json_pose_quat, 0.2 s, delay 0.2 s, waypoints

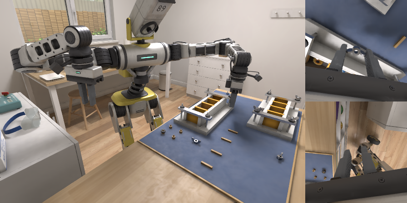R 330 -350 201, 0 0 -100, -78 -62 0, 22. L 452 281 96, 0 0 -100, 60 -80 0, 38. Base. Camera 904 -432 452, -78 46 -42, 50 86 1
{"right": {"position": [0.330, -0.350, 0.201], "rotation": [0.001, -0.901, 0.434, 0.000], "gripper": 0.022}, "left": {"position": [0.452, 0.281, 0.096], "rotation": [0.001, -0.948, -0.318, 0.002], "gripper": 0.038}, "base": [0.000, 0.000, 0.000]}

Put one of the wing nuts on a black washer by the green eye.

{"right": {"rotation": [0.001, -0.903, 0.429, -0.001]}, "left": {"position": [0.462, 0.186, 0.121], "rotation": [0.001, -0.946, -0.326, 0.000], "gripper": 0.028}}
